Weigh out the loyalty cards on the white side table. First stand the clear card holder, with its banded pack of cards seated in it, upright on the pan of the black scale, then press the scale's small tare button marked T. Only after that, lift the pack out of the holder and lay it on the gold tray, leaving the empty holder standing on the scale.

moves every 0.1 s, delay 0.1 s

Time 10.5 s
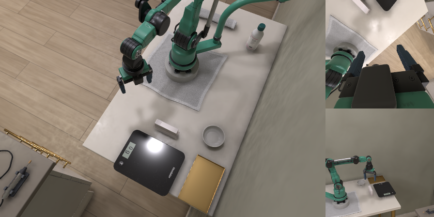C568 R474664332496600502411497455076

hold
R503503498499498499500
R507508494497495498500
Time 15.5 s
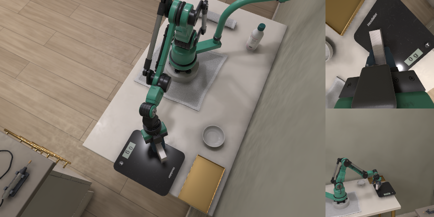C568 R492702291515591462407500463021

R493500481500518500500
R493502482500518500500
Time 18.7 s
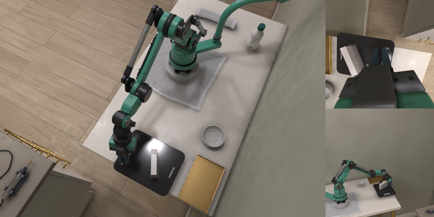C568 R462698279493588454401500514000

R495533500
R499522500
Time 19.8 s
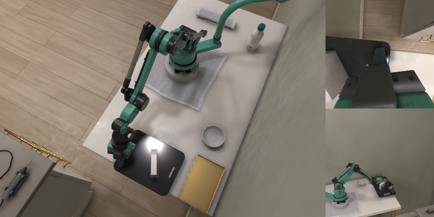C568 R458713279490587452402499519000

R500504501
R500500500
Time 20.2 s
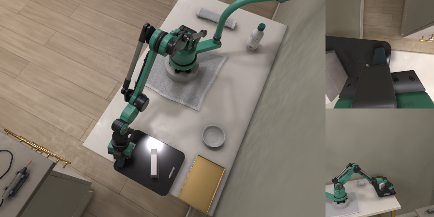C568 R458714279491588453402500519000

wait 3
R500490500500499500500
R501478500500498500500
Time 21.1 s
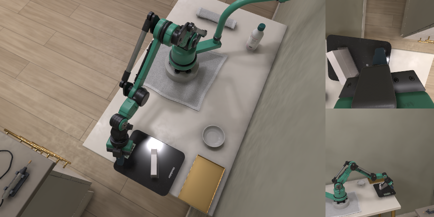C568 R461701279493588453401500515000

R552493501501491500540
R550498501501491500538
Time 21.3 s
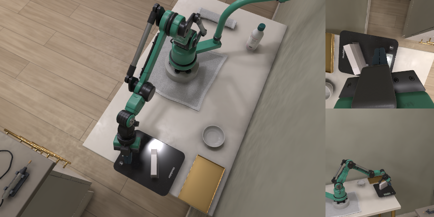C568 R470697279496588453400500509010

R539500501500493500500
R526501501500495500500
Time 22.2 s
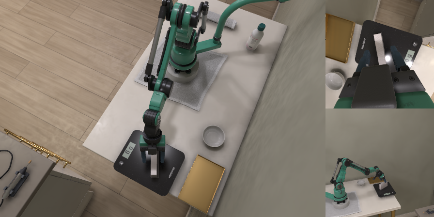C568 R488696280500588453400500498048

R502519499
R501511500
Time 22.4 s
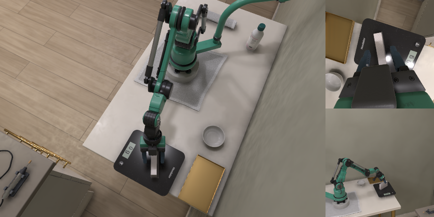C568 R488700280502588453400501497036

R500505500
hold
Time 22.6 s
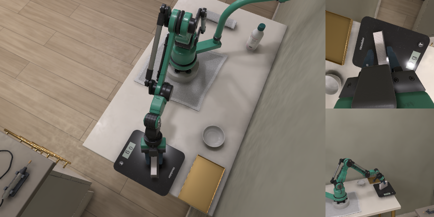C568 R489703280502588453400501497031

R500501500
R500500500500500500484
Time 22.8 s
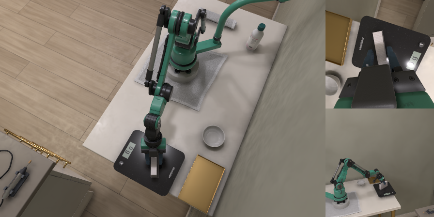C568 R488704280502588453400501497031

R500500500
hold
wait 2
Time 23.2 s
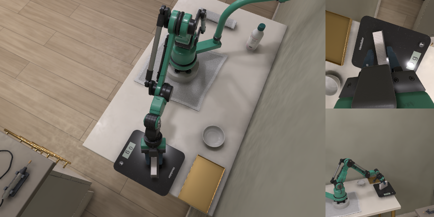C568 R488704280502588453400501497031

hold
hold
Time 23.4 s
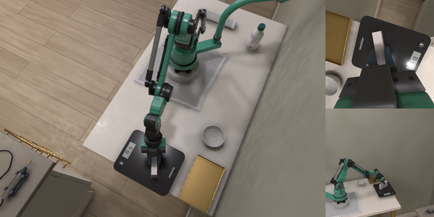C568 R488704280502588453400501497018

hold
R500492500
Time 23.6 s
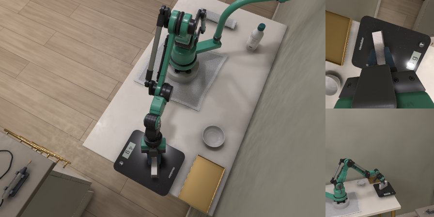C568 R488704280502588453400501497018

R500483500
R500476500
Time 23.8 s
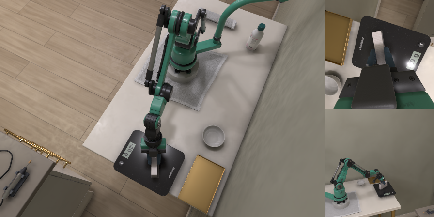C568 R488702280502588453400501497018

R501473500500500499500
R510472497500503496500
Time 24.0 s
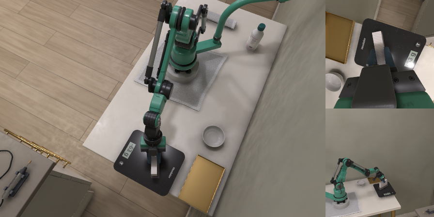C568 R488698280502589453400501497018

R520475493500506492500
R529484489499508488500
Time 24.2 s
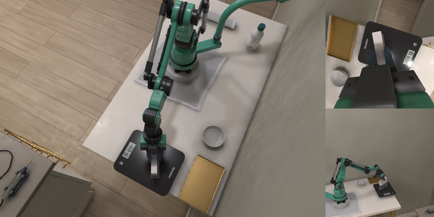C568 R490692280503589454400503499018

R533494488499509486500
R535500487498510486500
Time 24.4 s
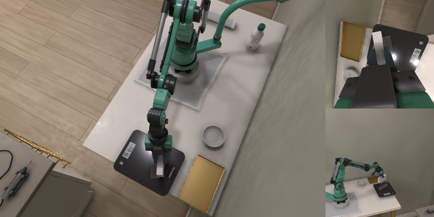C568 R496688278507588453401511505018

R535502487498510486500
R533505488497510485500
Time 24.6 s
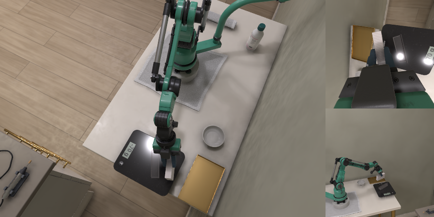C568 R503688275513587452403521512018

R531509488497510485500
R530513488496510485500
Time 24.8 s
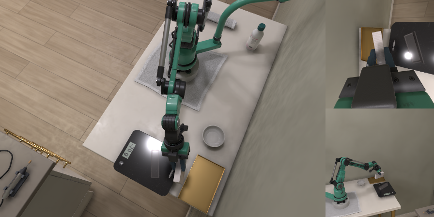C568 R510689272518584449407531518018

R529515489496510486500
R528518490496510487500
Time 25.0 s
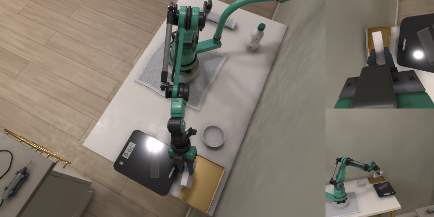C568 R517691270523581446412541524018

R526519490495509487500
R522520491495508489500
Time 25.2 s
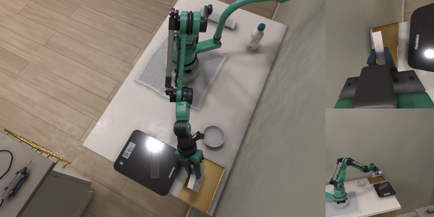C568 R523695268527577441419550529018

R519520492496507491500
R515519494497505494500
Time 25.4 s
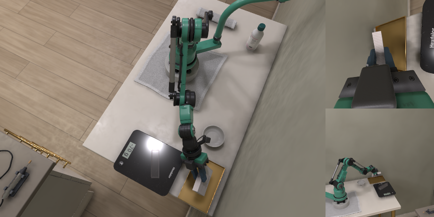C568 R527699266529572437425558532018

R511515496498503496500
R506509498
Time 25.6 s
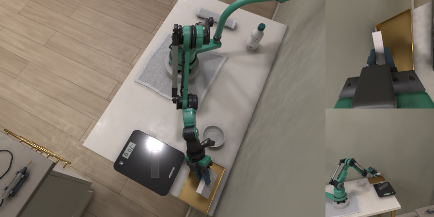C568 R531704265530569434429562533018

R502503499500500499500
hold
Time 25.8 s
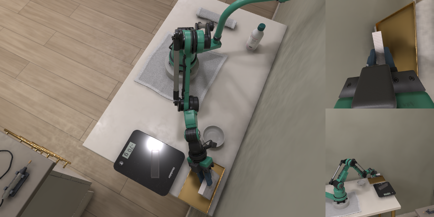C568 R532706264530568433431564534018

hold
hold
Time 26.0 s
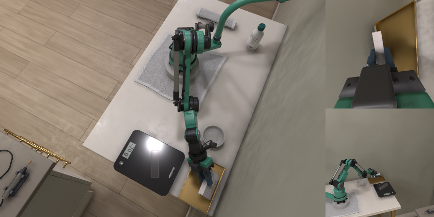C568 R532706264531568434431564534018

R500505500
R500509500499501500500
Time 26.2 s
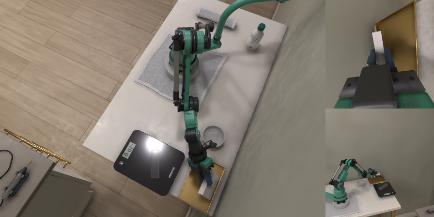C568 R532706264531568434431564534018

R500509500
R500506500500500500540
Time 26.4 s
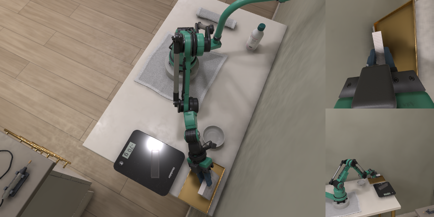C568 R532708264530568433431564534018

R500502500501500500540
R500500500500500500540
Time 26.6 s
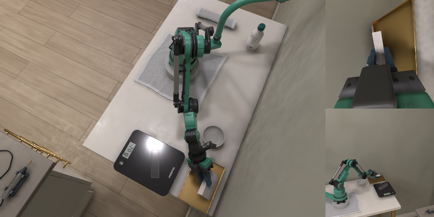C568 R532709264531568433431564534018

R500500500500500500540
R500500500500500500540
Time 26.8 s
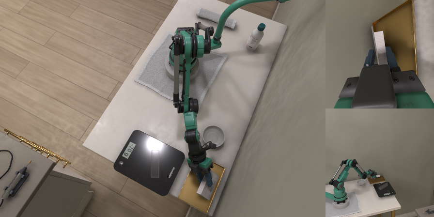C568 R532709264530568433431564534037

R500500500500500500528
hold
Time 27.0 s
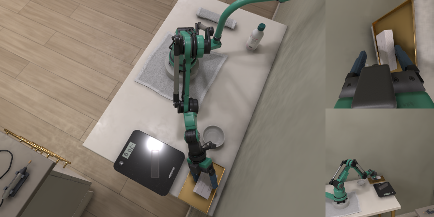C568 R532709264530568433431564534075

hold
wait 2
R498501501
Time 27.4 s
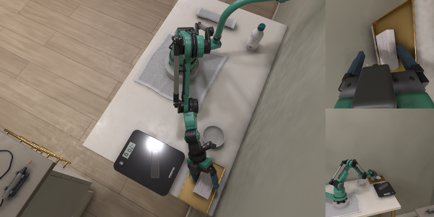C568 R532709264530568433431564534076

R496502502
R494501503
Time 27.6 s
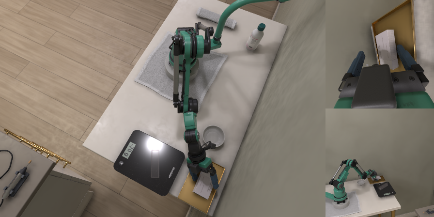C568 R532710264530568433431564534076

R494498503
R493488504
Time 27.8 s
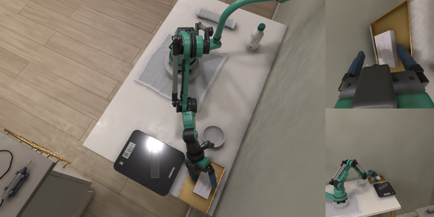C568 R531710265530568433431564534076

R493478504501500502500
R492467507504500507500
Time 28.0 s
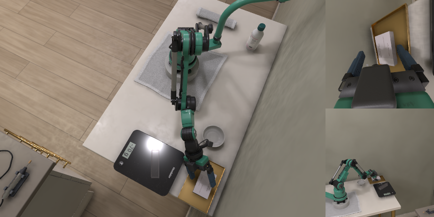C568 R529707266530568433431564534076

R492462510506500512500
R492461512507500515500
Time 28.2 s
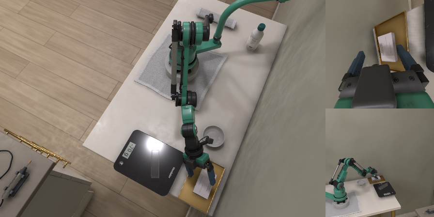C568 R528699267526572436427559536076

R493465511508500515500
R495474508506500512500
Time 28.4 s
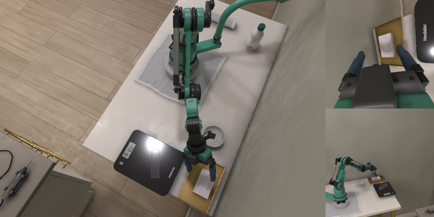C568 R526691270518577439421548539076

R496482506504500509500
R498491503
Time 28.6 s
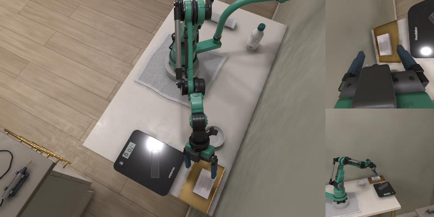C568 R525686271511581443418540540076

hold
R500500500500500500500
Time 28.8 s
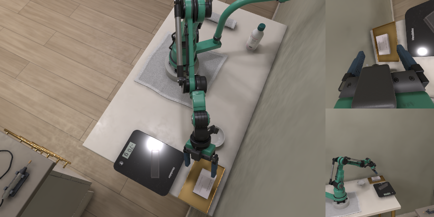C568 R524685272509582443417538541076

hold
hold
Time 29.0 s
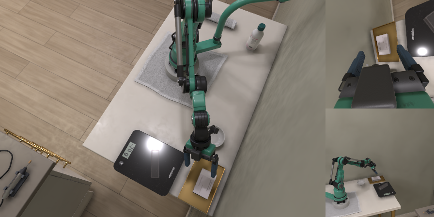C568 R524685272509582443417537541076

hold
hold
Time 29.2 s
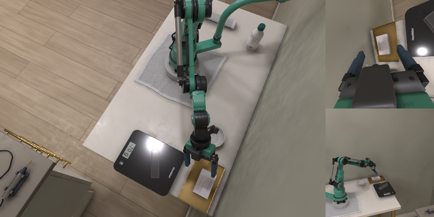C568 R524685272509582443417537541076

hold
hold
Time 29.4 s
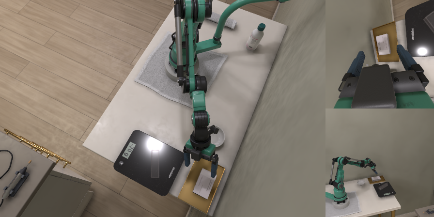C568 R524685272509582443417537541076

hold
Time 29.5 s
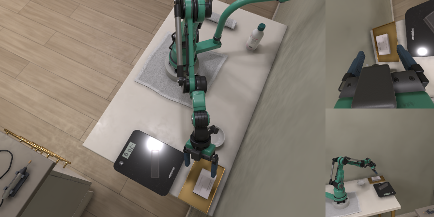C568 R524685272509582443417538541076

hold
hold
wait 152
done
